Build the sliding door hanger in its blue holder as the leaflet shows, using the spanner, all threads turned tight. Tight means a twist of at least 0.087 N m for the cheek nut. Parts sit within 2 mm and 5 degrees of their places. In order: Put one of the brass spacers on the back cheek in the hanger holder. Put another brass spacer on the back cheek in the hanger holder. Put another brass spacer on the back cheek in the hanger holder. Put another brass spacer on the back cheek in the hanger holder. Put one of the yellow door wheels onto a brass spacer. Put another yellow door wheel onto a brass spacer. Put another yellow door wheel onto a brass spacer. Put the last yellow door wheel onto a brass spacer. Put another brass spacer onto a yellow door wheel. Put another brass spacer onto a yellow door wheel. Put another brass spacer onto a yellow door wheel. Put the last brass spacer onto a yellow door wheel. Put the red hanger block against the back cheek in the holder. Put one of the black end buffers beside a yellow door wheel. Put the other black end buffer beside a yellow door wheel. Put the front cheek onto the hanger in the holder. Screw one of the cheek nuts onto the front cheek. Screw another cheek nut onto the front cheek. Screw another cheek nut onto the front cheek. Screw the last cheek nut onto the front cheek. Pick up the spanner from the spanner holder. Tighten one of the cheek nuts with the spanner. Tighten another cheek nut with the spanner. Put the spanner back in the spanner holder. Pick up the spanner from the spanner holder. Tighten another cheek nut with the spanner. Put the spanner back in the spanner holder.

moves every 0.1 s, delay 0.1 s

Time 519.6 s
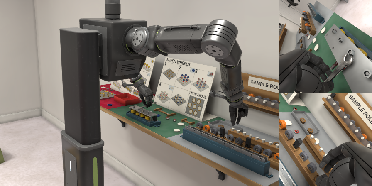C515 R604623582500600500560500580016t512525604i520554605m505554606r492533555l482533550e565531512 L516645706516598514433500574006t512470604i520451604m505451605r492465547l483468545e424591704

L495499494
L496500494
L497500496
hold
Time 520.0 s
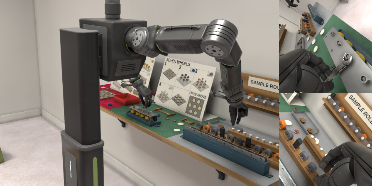C515 R603623582500600500560500580016t512525604i520554605m505554606r492533555l482533550e565531512 L515645705516598514433500574006t512470604i520451604m505451605r492465547l483468545e422591703

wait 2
L499499498501503499500
L500499497503507498500
L501498495503513497500
L503498493503519497500
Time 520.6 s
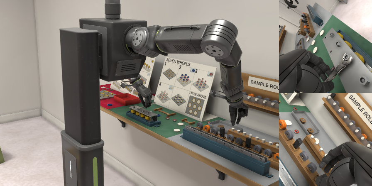C515 R603623582500600500560500580016t512525604i520554605m505554606r492533555l482533550e565531512 L514645704517598515434500576006t512470604i520451604m505451605r492465547l483468545e422591703

L504499491502523498500
L505499490501525499500
L505499490501525500500
L504499490500525500500e521499510
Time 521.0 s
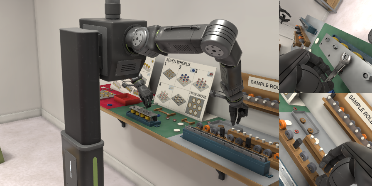C515 R604623582500600500560500580016t512525604i520554605m505554606r492533555l482533550e565531512 L516645702522597513452499588006t512470604i520451604m505451605r492465547l483468545e426591705

L503499489500524500500e520495513
L502499489500524500500e520492515
L501499489500524500500e520490515
L500499490500523500500e520490514
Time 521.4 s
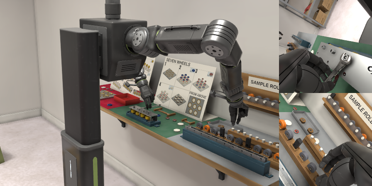C515 R604623582500600500560500580016t512525604i520554605m505554606r492533555l482533550e565531512 L518645698525597507476499597006t512470604i520451604m505451605r492465547l483468545e432590708

L500499492500520500500e517491512
L499499494500514500500e513493509
Le508495506
L498500497499504500500l500500501
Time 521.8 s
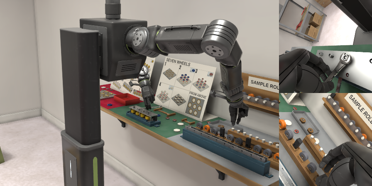C515 R604624582500600500560500580016t512525604i520554605m505554606r492533555l482533550e565531512 L518645696526597502498498600006t512470604i520451604m505452605r492465547l483468545e437588712

hold
hold
hold
L498499498500500500500
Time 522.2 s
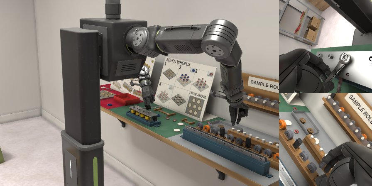C515 R604624582500600500560500580016t512525604i520554605m505554606r492533555l482533550e565531512 L518645695526597501501499600006t512471604i520452604m505453604r492465547l482468546e438587712

Li500503499m500505498
hold
hold
L499500498500502500500
